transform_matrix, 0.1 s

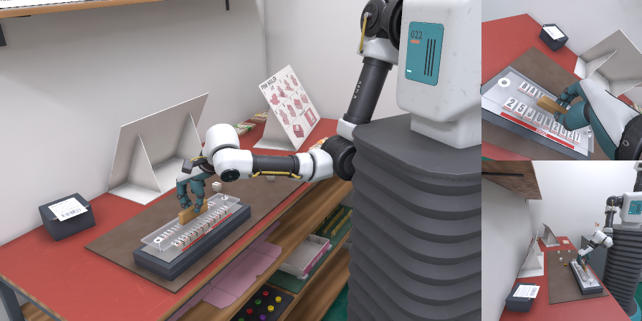R 487 -312 107, 3 1 -100, 55 -83 1, 10, tips 15 34 124, 24 60 125, 6 60 124, -10 43 56, -22 42 51. Base. Camera 641 618 637, -28 -87 -40, -94 33 -7
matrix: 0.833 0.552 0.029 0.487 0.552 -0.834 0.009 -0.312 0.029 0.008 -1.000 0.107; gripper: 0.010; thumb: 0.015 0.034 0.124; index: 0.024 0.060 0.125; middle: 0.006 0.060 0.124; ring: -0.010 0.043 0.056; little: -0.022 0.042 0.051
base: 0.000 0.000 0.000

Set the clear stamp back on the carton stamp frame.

matrix: 0.834 0.552 0.029 0.488 0.552 -0.834 0.011 -0.310 0.030 0.007 -1.000 0.105; gripper: 0.000; thumb: 0.019 0.057 0.114; index: 0.022 0.047 0.121; middle: 0.006 0.049 0.120; ring: -0.010 0.042 0.056
